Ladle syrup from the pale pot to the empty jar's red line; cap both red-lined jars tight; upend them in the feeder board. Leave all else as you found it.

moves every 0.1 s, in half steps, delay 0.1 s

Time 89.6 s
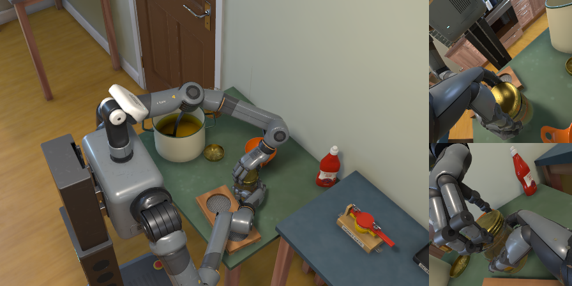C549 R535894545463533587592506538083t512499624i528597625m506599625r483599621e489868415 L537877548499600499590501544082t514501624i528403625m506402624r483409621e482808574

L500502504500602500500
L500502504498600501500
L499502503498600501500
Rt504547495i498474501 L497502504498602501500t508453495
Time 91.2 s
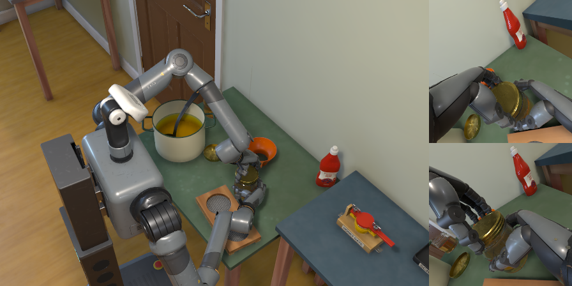C549 R535894545463533587593506537083t511500624i528598625m506600625r483600621e488868415 L537878548498600500424498435082t519502624i528404625m506404625r483409621e472774582

L498500501497544499500
L498502501498546501500
L499502498498546501500t498452495
L498500496497544499500
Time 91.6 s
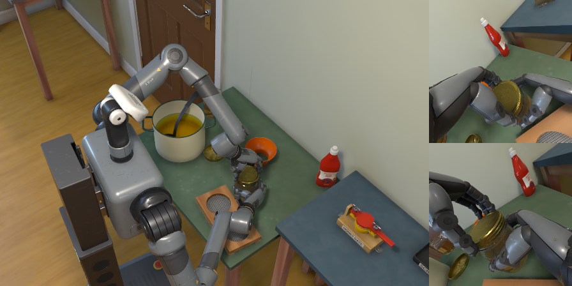C549 R535894545465533588593506535083t512500624i528598625m506600625r483599621e486869415 L537878549498600500408498461081t525502624i528403624m506405625r483409621e467773587

R500498500500500500500 L500500500500494500500t492453494m500511500
Lt488454494i498532500
hold
hold
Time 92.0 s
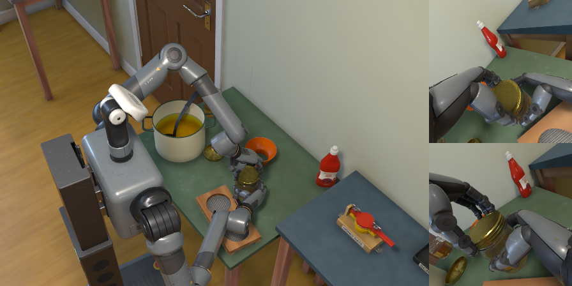C549 R535894545469533589595506531083t511500624i528598625m506600624r483599621e481871417 L537878548498600500407498463081t522500625i528401624m506403625r483409621e467773588

hold
hold
Rt502545495i498473501m501486500r501492501 Lt498455495
hold
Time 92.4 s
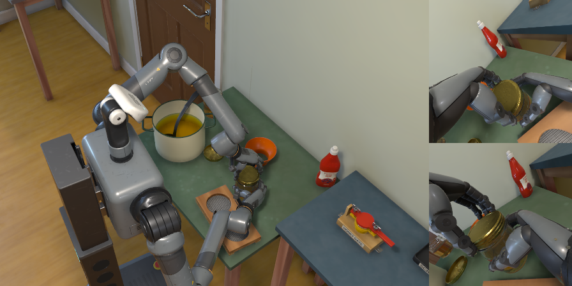C549 R535894545468534589595506532083t512500624i528598625m506600624r483599621e482871417 L537878549498600500407498463081t522500625i528401624m506403625r483409621e467773588

hold
hold
hold
R500498500500500500500
